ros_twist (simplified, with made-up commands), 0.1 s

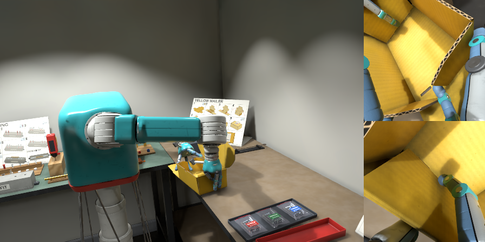R 438 -108 861, 0 -1 -100, 99 15 0, 0, tips 0 23 109, 36 0 129, 0 28 132, -11 0 129. L 414 110 872, 4 -79 -62, -100 -6 0, 126, tips 0 82 119, 99 0 106, 0 -80 119, -27 0 124. Base. Camera 27 -1158 1461, 26 93 -26, 95 -29 -8

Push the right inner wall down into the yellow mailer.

right_twist: {linear: {x: 0.000, y: 0.000, z: 0.000}, angular: {x: 0.00, y: 0.00, z: 0.00}}
right_gripper: {position: 0.000}
right_thumb: {thumb_x: 0.000, thumb_y: 0.000, thumb_z: 0.000}
right_index: {index_x: -0.022, index_y: 0.000, index_z: -0.007}
right_middle: {middle_x: 0.000, middle_y: 0.000, middle_z: 0.000}
right_ring: {ring_x: 0.000, ring_y: 0.000, ring_z: 0.000}
left_twist: {linear: {x: 0.000, y: 0.000, z: 0.000}, angular: {x: 0.00, y: 0.00, z: 0.00}}
left_gripper: {position: 0.126}
left_thumb: {thumb_x: 0.000, thumb_y: 0.000, thumb_z: 0.000}
left_index: {index_x: 0.000, index_y: 0.000, index_z: 0.000}
left_middle: {middle_x: 0.000, middle_y: 0.000, middle_z: 0.000}
left_ring: {ring_x: 0.000, ring_y: 0.000, ring_z: 0.000}
cmd_vel: {linear: {x: 0.000, y: 0.000}, angular: {z: 0.00}}
